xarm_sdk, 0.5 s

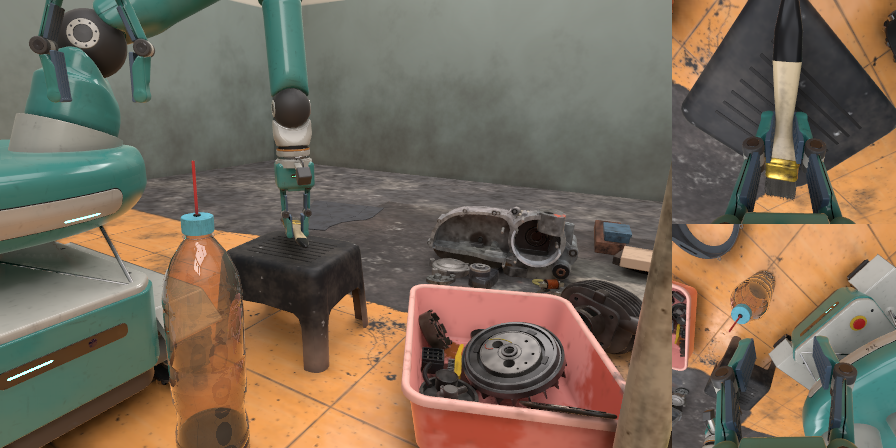R 423 -2 492, 0 0 -100, -70 -71 0, 58. L 297 438 234, 3 1 -100, -68 -74 -3, 17. Camera 851 -244 487, -54 80 -27, 83 56 1
right.set_servo_cartesian([423.1, -1.6, 492.4, -179.8, -0.1, -44.5])
right.set_gripper_position(510)
left.set_servo_cartesian([297.2, 437.7, 233.5, -178.3, -1.0, -42.6])
left.set_gripper_position(155)

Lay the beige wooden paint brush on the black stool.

right.set_servo_cartesian([423.2, -1.6, 492.2, -179.8, -0.1, -44.5])
left.set_servo_cartesian([281.0, 440.1, 207.2, -179.9, -0.3, -42.2])
left.set_gripper_position(0)
